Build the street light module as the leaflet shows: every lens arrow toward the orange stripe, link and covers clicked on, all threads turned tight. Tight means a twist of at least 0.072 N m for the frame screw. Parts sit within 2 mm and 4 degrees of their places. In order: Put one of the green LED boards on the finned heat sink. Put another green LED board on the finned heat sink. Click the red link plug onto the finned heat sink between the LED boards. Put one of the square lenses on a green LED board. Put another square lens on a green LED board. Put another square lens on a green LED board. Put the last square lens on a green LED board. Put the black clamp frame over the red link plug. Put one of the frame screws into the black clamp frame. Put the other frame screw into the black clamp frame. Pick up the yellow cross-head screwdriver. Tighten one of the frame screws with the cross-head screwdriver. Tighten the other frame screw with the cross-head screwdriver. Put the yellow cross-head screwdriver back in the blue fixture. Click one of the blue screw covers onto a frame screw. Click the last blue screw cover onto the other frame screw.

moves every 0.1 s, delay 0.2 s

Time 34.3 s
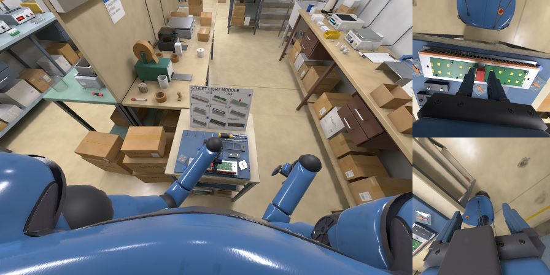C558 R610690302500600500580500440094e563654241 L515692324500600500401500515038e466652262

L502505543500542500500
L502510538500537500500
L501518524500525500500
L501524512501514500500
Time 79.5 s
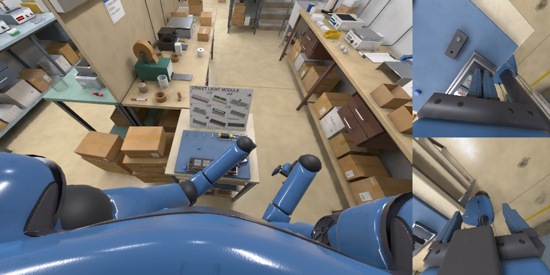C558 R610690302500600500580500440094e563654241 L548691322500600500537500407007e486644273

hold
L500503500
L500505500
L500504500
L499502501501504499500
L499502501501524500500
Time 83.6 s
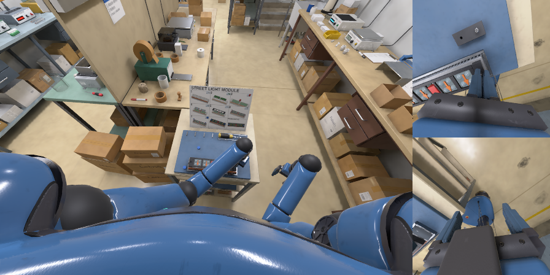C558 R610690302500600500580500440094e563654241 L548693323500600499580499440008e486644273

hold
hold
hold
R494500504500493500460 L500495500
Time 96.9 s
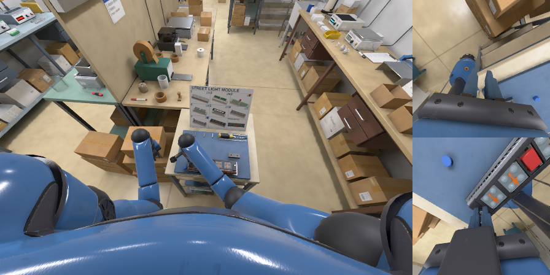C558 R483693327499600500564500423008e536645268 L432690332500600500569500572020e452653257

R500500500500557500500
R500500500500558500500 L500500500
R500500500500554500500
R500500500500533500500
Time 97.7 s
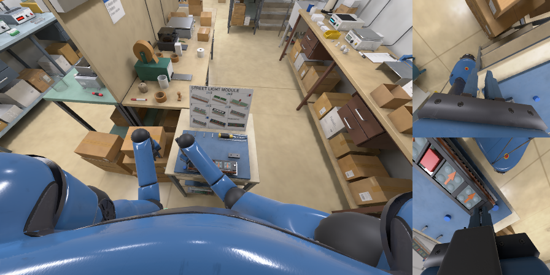C558 R483693327499600500443500418008e536645268 L432691332500600500569500572020e452653258

hold
hold
hold
hold
hold
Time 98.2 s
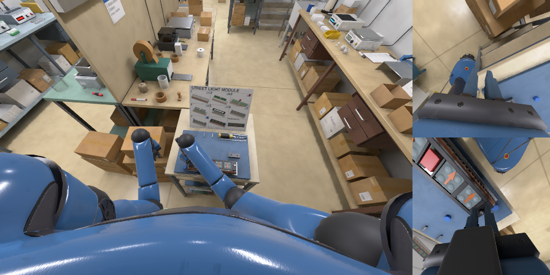C558 R483693327499600500443500418019e536645268 L432691332500600500569500572020e452653257

hold
hold
R500499499
R500498500500500500481
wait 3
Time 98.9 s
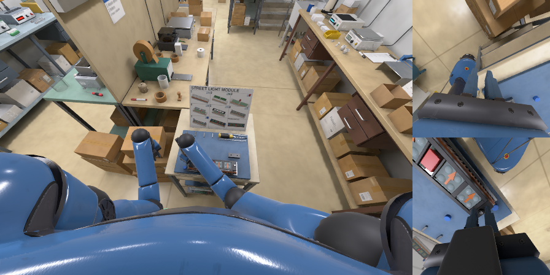C558 R483692327499600500443500418019e536645268 L432691332500600500569500572020e452653257

hold
hold
R501500499500496500500
R501500499500476500500
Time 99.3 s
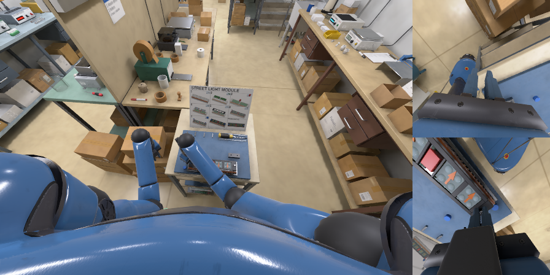C558 R483692327499600500443500418008e536645268 L432691332500600500569500572020e452653257

R500500499500454500500
R500500500500444499500
R500500500500443500500
R500500500500443500500
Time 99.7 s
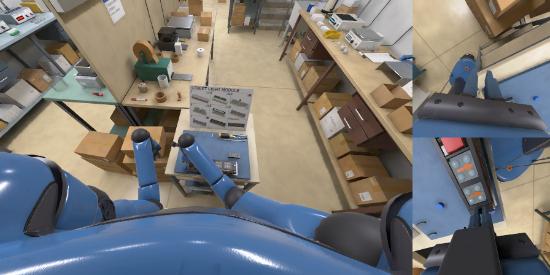C558 R483692327499600500487500401008e536645268 L432691332500600500569500572020e452653257

R500500500500443500500
R500500500500443500500
R500500500500443500500
R500500500500442500500
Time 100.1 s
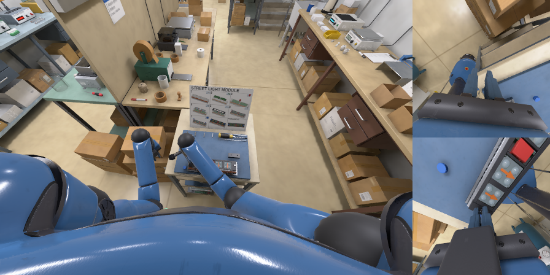C558 R483692327499600500568500427008e536645268 L432691332500600500569500572020e452653257

R500500500500446500500
R500500500500467500500
hold
hold
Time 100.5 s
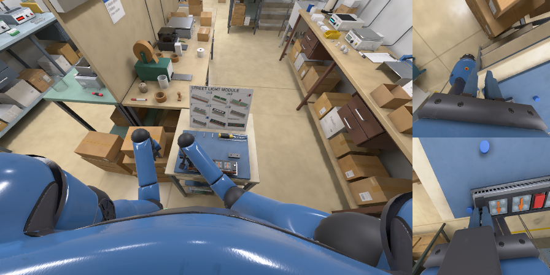C558 R483692327500600499600500499008e536645269 L432691332500600500569500572020e452653257

hold
R500500500500500500511
hold
hold
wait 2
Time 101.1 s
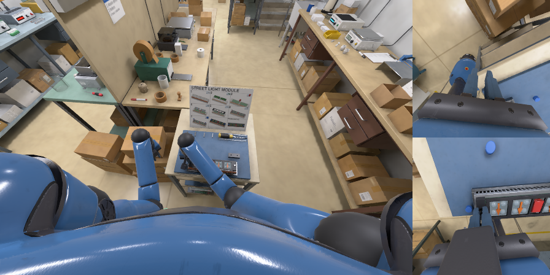C558 R483692327500600499600500503012e536645269 L432691332500600500569500572020e452653257

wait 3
R500496499500500500481
R500492498
R499494489500503500500
R498499479500506500500
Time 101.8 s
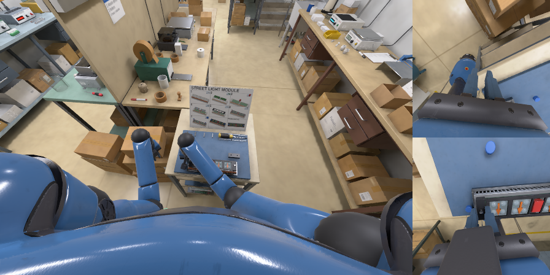C558 R483692327500600499600500503019e536645268 L432691332500600500569500572020e452653257

R498501475501507500500
R498502477500507500500
R498503486500504500500
R499505496
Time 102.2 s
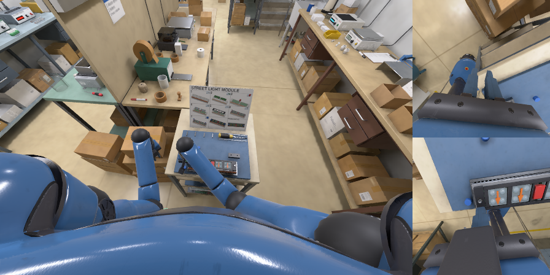C558 R482691320500600500600500495000e538647264 L432691332500600500569500572020e452653257

R500509500
R500512501
R500510500
R500505500
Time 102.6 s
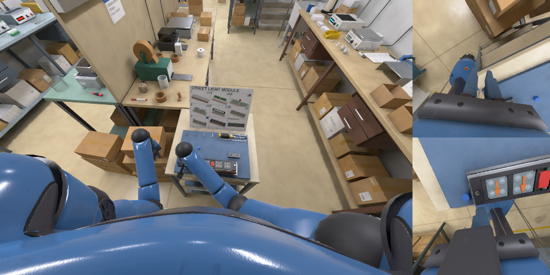C558 R482693316500600500600500492000e539648261 L432690332500600500569500572020e452653258

hold
R500500501
R501500502
R501500502
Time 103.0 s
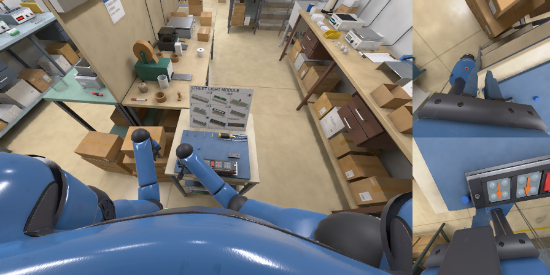C558 R482696316500600500600500492000e539648261 L432691332500600500569500572020e452653257

R500500502
R500500503
R500500503500501500500
hold
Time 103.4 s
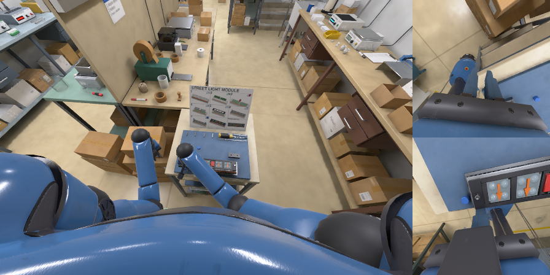C558 R482696317500600500600500492000e539648262 L432690332500600500569500572020e452653258

hold
hold
hold
hold
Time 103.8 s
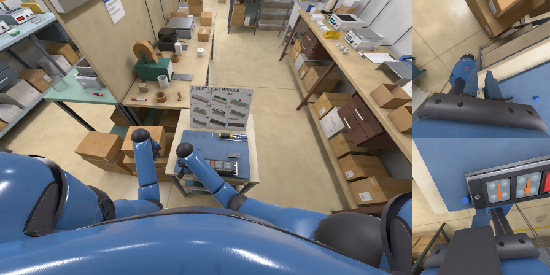C558 R482696317500600499600500491000e539648262 L432690332500600500569500572020e452653258

hold
R500500502
R500498501
R500491500
R500484501
R500485502500506500500
R500491503500515500500
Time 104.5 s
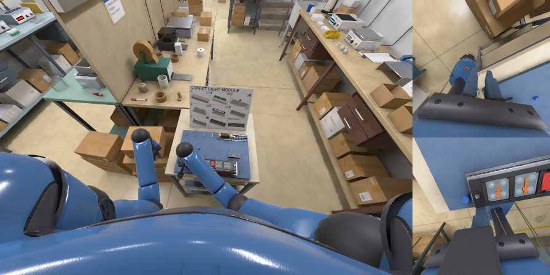C558 R482694317500600500600500491000e539648262 L432691332500600500569500572020e452653257

R501496504500528500500
R501499506500541500500
R501500508500549500500
R501500509500553500500
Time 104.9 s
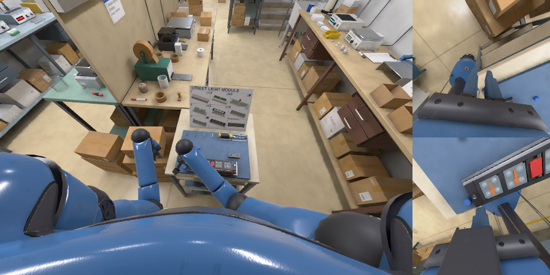C558 R482690319500600500592500460000e538647263 L432690332500600500569500572020e452653258

R501500510500554500500
R501499509500554500500
R501499509500554500500
R501500509500553500500
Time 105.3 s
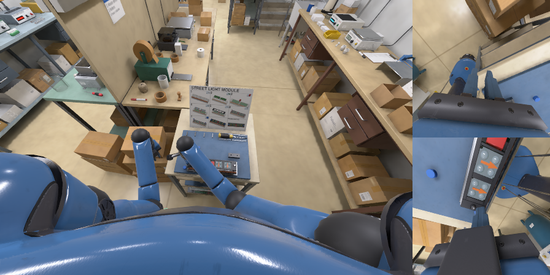C558 R482690323500600500534500406000e537646265 L432691332500600500569500572020e452653257

R501500508500548500500
R501500506500540500500
R501500504500525500500
R500499502500513500500
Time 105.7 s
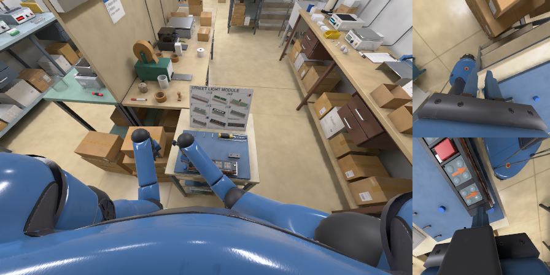C558 R483690326500600500459500409000e536645268 L432691332500600500569500572020e452653257

hold
hold
hold
hold
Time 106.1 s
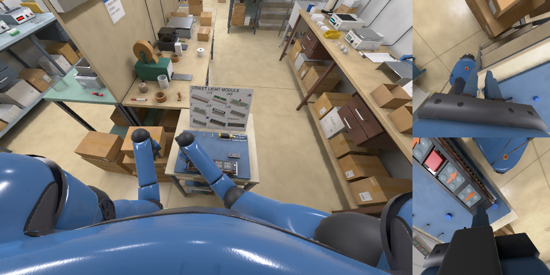C558 R483690327500600500443500418000e535645269 L432691332500600500569500572020e452653257

hold
R505500503501494500540 L505500503500494498540
R510500508501485500540 L511499508499485496500
R519500514500472500540 L519498514498472493500
R526500520500460500540 L527498519496461490500
R530500524500453500540 L532497521493456488500
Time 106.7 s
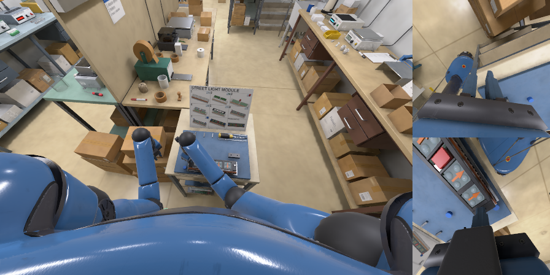C558 R485690329500600501453500412000e537645269 L434690334503600500561498579029e451653259

R532500525500451499529 L534496522491454488500
R532500525500450499500 L533494521489453488500
R531500524500450500500 L533492519487454488500
R531499524501450500500 L533491518484455488500
